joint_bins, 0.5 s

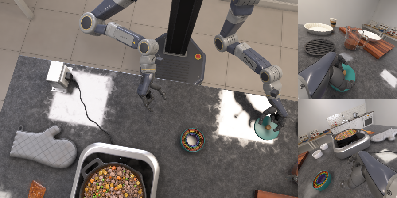R joints 48 59 -89 116 10 -68 126, 545 -73 152, 49 64 -59, 79 -61 0, 42, tips 15 8 125, 15 86 126, 7 43 74, -10 40 66, -21 39 60. L joints 13 16 23 100 5 -58 50, 548 435 64, 71 -25 -66, -32 -95 1, 36, tips 15 -12 124, 14 -82 125, 6 -43 74, -10 -41 66, -21 -39 60. Torso joints 628. Base. Camera 818 -71 1243, -25 -4 -97, -16 99 0

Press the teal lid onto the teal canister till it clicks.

128 128 128 128 128 128 128 111 128 128 128 128 128 128 128 128 128 128 128 128 128 128 128 135 127 132 122 138 134 118 97 128 128 128 128 128 128 128 128 128 128 128 128 128 128 128 128 128 128 128
